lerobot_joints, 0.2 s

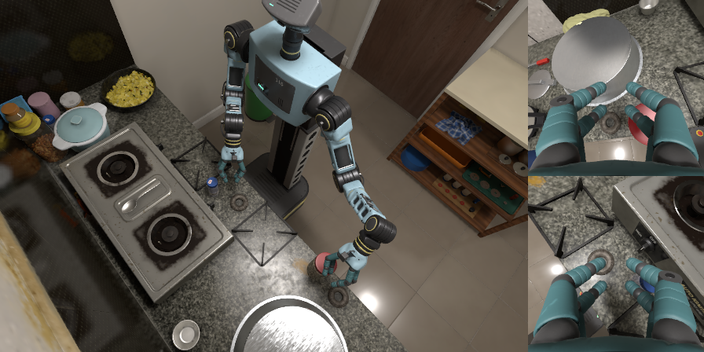R joints 8 -1 -48 121 2 -90 85, 387 86 990, 43 42 -80, 80 -59 12, 26, tips 19 -21 131, 19 21 131, -19 21 131, -19 -21 131. L joints -2 31 59 107 51 -94 39, 390 600 1069, 69 5 -72, -18 -96 -24, 25, tips 19 21 131, 19 -21 131, -19 -21 131, -19 21 131. Torso joints 788. Base. Camera 699 511 2038, -35 -29 -89, -74 67 7
{"right_j1.pos": 8.0, "right_j2.pos": -0.9, "right_j3.pos": -48.1, "right_j4.pos": 120.7, "right_j5.pos": 2.1, "right_j6.pos": -89.9, "right_j7.pos": 84.7, "right_grip.pos": 23, "right_thumb_x.pos": 18.9, "right_thumb_y.pos": -21.2, "right_thumb_z.pos": 131.1, "right_index_x.pos": 18.6, "right_index_y.pos": 21.1, "right_index_z.pos": 131.1, "right_middle_x.pos": -18.6, "right_middle_y.pos": 21.1, "right_middle_z.pos": 130.8, "right_ring_x.pos": -18.6, "right_ring_y.pos": -21.4, "right_ring_z.pos": 131.1, "left_j1.pos": -2.5, "left_j2.pos": 30.7, "left_j3.pos": 59.1, "left_j4.pos": 106.7, "left_j5.pos": 51.4, "left_j6.pos": -94.3, "left_j7.pos": 38.5, "left_grip.pos": 22, "left_thumb_x.pos": 18.8, "left_thumb_y.pos": 20.7, "left_thumb_z.pos": 130.9, "left_index_x.pos": 18.6, "left_index_y.pos": -20.6, "left_index_z.pos": 130.8, "left_middle_x.pos": -18.6, "left_middle_y.pos": -21.0, "left_middle_z.pos": 130.7, "left_ring_x.pos": -18.6, "left_ring_y.pos": 20.9, "left_ring_z.pos": 130.9, "t1.pos": 788.2, "forward.pos": 0.0, "left.pos": 0.0, "turn_left.pos": 0.0}

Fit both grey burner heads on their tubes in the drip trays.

{"right_j1.pos": 3.6, "right_j2.pos": -1.0, "right_j3.pos": -49.8, "right_j4.pos": 117.7, "right_j5.pos": 0.2, "right_j6.pos": -82.3, "right_j7.pos": 88.1, "right_grip.pos": 23, "right_thumb_x.pos": 18.9, "right_thumb_y.pos": -21.7, "right_thumb_z.pos": 130.6, "right_index_x.pos": 18.6, "right_index_y.pos": 20.9, "right_index_z.pos": 131.4, "right_middle_x.pos": -18.6, "right_middle_y.pos": 21.1, "right_middle_z.pos": 131.1, "right_ring_x.pos": -18.6, "right_ring_y.pos": -21.5, "right_ring_z.pos": 131.0, "left_j1.pos": -3.5, "left_j2.pos": 29.2, "left_j3.pos": 64.9, "left_j4.pos": 97.0, "left_j5.pos": 49.9, "left_j6.pos": -90.2, "left_j7.pos": 36.6, "left_grip.pos": 22, "left_thumb_x.pos": 18.8, "left_thumb_y.pos": 20.6, "left_thumb_z.pos": 131.0, "left_index_x.pos": 18.6, "left_index_y.pos": -20.5, "left_index_z.pos": 130.8, "left_middle_x.pos": -18.6, "left_middle_y.pos": -21.5, "left_middle_z.pos": 130.2, "left_ring_x.pos": -18.6, "left_ring_y.pos": 21.2, "left_ring_z.pos": 130.5, "t1.pos": 788.2, "forward.pos": 0.0, "left.pos": 0.0, "turn_left.pos": 0.0}
